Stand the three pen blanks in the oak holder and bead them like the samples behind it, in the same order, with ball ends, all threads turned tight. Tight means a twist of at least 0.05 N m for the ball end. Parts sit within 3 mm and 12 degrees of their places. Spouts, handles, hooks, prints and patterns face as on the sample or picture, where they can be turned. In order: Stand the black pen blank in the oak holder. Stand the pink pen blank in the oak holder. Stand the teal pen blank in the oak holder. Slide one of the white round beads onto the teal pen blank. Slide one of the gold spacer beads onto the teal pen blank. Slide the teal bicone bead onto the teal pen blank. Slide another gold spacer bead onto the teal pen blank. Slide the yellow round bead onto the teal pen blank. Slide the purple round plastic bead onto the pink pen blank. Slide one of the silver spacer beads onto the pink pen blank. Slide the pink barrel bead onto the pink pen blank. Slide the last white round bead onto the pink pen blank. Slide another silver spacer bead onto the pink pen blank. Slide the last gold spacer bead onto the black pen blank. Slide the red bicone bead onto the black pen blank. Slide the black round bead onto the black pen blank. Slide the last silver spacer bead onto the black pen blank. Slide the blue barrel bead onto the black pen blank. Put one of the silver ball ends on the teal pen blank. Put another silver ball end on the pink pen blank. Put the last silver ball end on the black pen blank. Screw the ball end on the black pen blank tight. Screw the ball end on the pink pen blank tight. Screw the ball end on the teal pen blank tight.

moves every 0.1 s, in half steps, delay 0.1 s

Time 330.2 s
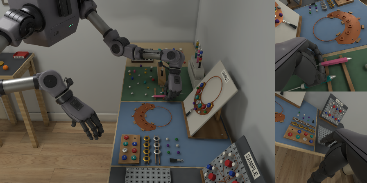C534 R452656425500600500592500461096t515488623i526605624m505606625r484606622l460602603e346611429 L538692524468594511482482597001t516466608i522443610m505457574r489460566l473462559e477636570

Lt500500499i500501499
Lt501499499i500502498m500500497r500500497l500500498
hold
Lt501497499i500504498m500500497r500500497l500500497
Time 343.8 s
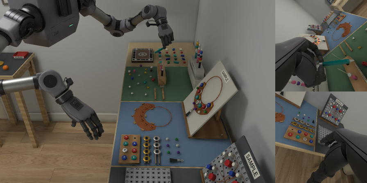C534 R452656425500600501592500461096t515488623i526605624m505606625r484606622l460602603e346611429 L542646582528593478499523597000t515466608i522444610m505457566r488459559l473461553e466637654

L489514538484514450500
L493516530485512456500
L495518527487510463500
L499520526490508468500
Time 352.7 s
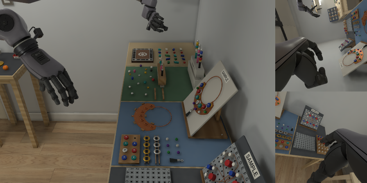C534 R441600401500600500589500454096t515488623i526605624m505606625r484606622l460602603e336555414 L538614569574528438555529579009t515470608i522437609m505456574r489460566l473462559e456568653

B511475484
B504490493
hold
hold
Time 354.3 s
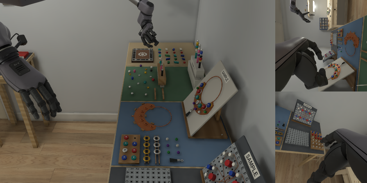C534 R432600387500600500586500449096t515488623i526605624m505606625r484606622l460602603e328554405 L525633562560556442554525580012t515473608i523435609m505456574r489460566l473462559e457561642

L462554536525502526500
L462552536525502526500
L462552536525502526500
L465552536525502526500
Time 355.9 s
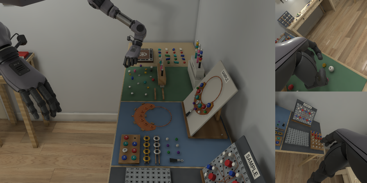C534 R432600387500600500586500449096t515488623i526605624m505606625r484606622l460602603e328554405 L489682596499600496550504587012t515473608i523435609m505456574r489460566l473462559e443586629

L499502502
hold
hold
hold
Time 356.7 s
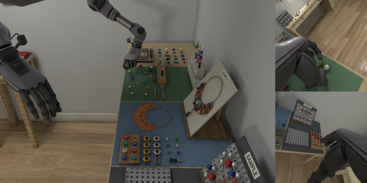C534 R432600387500600500586500449096t515488623i526605624m505606625r484606622l460602603e328554405 L488687597497600497550504587012t515473608i523435609m505456574r489460566l473462559e443589626

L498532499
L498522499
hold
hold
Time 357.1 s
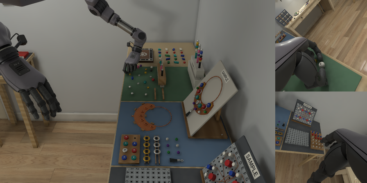C534 R432600387500600500586500449096t515488623i526605624m505606625r484606622l460602603e328554405 L488693597497600497550504587012t515473608i523435609m505456574r489460566l473462559e444594620

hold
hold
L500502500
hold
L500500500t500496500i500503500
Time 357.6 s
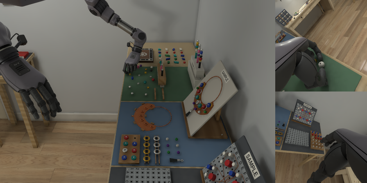C534 R432600387500600500586500449096t515488623i526605624m505606625r484606622l460602603e328554405 L488694597497600497550504587012t515473608i523435609m505456574r489460566l473462559e444594619

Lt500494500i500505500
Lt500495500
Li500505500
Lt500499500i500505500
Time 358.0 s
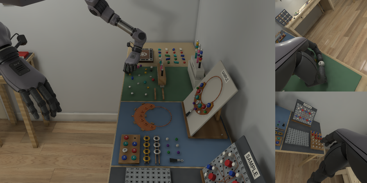C534 R432600387500600500586500449096t515488623i526605624m505606625r484606622l460602603e328554405 L488694597497600497550504587005t515468608i522439609m505456574r489460566l473462559e444594619

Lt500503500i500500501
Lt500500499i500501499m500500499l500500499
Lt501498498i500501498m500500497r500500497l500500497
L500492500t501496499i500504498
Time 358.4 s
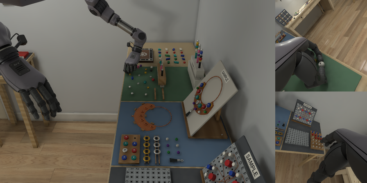C534 R432600387500600500586500449096t515488623i526605624m505606625r484606622l460602603e328554405 L488694597497600497550504587005t515469608i522441609m505456574r489460566l473462559e444594619

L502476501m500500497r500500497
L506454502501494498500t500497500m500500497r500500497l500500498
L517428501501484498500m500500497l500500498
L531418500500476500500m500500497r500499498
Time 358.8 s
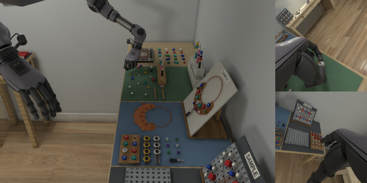C534 R432600387500600500586500449096t515488623i526605624m505606625r484606622l460602603e328554405 L489688597498600498548503588004t516468608i522442609m505456570r489460562l473462556e443590625

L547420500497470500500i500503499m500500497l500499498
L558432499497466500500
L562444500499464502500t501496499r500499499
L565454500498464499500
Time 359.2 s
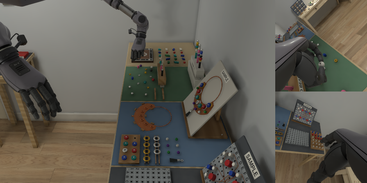C534 R432600387500600501586500449096t515488623i526605624m505606625r484606622l460602603e328554405 L500670597498600498525503597004t515468608i522442609m505456566r488459560l473461554e447575638

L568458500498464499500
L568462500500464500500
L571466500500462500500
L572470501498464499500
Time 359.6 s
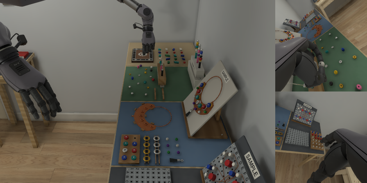C534 R432600387500600500586500449096t515488623i526605624m505606625r484606622l460602603e328554405 L515661597499600497498503600003t515467608i522442609m505456566r488458559l473461553e454567641

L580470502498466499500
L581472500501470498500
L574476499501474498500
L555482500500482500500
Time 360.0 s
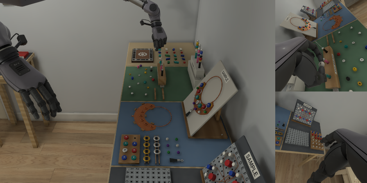C534 R432600387500600500586500449096t515488623i526605624m505606625r484606622l460602603e328554405 L532654597500600497473503596003t515467608i522442609m505456566r488458559l473461553e458568639

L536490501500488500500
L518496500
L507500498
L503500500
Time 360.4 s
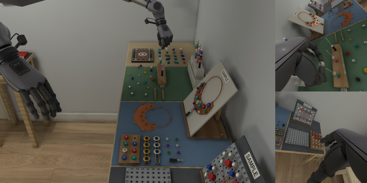C534 R432600387500600500586500449096t515488623i526605624m505606625r484606622l460602603e328554405 L539652597500600497466503594003t515467608i522442609m505456566r488458559l473461553e461570635

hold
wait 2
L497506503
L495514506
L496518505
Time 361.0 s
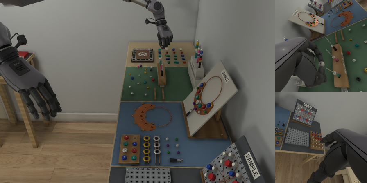C534 R432600387500600500586500449096t515488623i526605624m505606625r484606622l460602603e328554405 L539652597500600497466503594003t515467608i522442609m505456566r488458559l473461553e461571635

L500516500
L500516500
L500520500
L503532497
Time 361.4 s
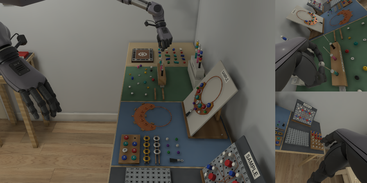C534 R432600387500600500586500449096t515488623i526605624m505606625r484606622l460602603e328554405 L539656598500600497466503594003t515467608i522442609m505456566r488458559l473461553e461574633

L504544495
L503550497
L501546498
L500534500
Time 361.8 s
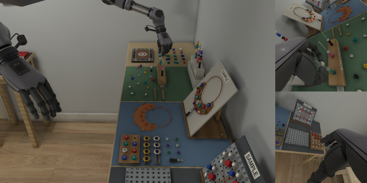C534 R432600387500600500586500449096t515488623i526605624m505606625r484606622l460602603e328554405 L539664597500600496466503594003t515467608i522442609m505456566r488458559l473461553e462581626

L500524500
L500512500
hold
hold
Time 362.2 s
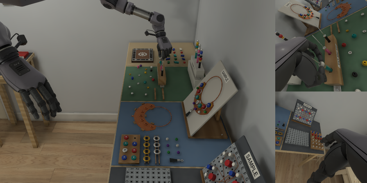C534 R432600387500600500586500449096t515488623i526605624m505606625r484606622l460602603e328554405 L539671597500600496466503594003t515467608i522442609m505456566r488458559l473461553e463585621

hold
hold
Lt500498499i500502499
Lt500500499i500501500
Lt500501500i500499500
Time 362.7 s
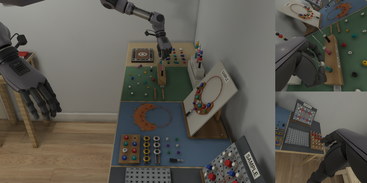C534 R432600387500600500586500449096t515488623i526605624m505606625r484606622l460602603e328554405 L539671597500600497466503594003t515468608i522442609m505456566r488458559l473461553e463585621

hold
Lt500501500i500498500
Lt500502500
Lt500505500i500496500
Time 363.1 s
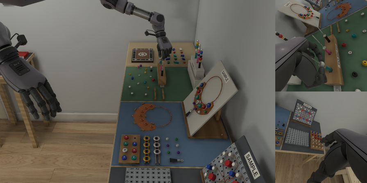C534 R432600387500600500586500449096t515488623i526605624m505606625r484606622l460602603e328554405 L539671597500600497466503594005t515469608i522441610m505456566r488458559l473461553e463585621

Lt500503500i500495500m500500502r500501502l500500502
Lm500500505r500501504l500501504
Li500498500m500500506r500501505l500501504
Lt500499500m500500505r500501504l500501503
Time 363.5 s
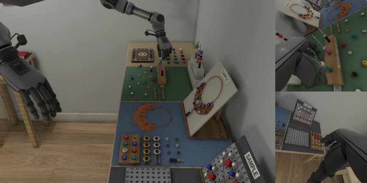C534 R432600387500600500586500449096t515488623i526605624m505606625r484606622l460602603e328554405 L539671597500600497466503594011t515472608i522435610m505456569r489459562l473462556e463585621

L500498500m500500503r500500503l500500502
Lm500500502r500500502
Ll500500501
L500492500
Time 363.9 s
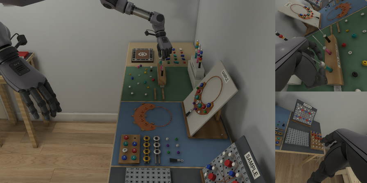C534 R432600387500600500586500449096t515488623i526605624m505606625r484606622l460602603e328554405 L539671597500600497466503594011t515472608i522435610m505456574r489460566l473462559e463585621

L500480500
L502460501
L500436500
L499428502
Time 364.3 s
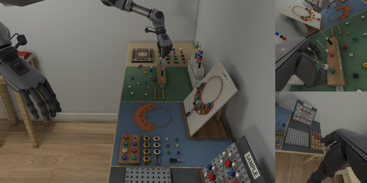C534 R432600387500600500586500449096t515488623i526605624m505606625r484606622l460602603e328554405 L539666597500600497466503594011t515472608i522435610m505456574r489460566l473462559e462582625

L496442499
L484464494500504500500
L467486493500508500500
L447508492497512500500
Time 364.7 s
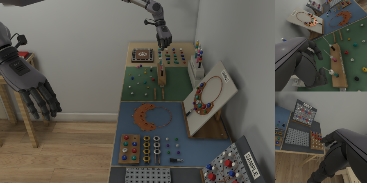C534 R432600387500600500586500449096t515488623i526605624m505606625r484606622l460602603e328554405 L538654597501600497467503594011t515472608i522435610m505456574r489460566l473462559e460571635

L428530489497520500500
L419544487500526500500
L418550486500528500500
L418556488500526500500
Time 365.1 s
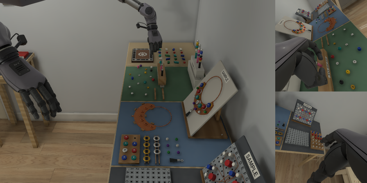C534 R432600387500600500586500449096t515488623i526605624m505606625r484606622l460602603e328554405 L521660594500600497483503598011t515472608i522435610m505456574r489460566l473462559e455569639

L418558488499524502500
L422558487502518501500
L421560488502510501500
L427556488500504500500
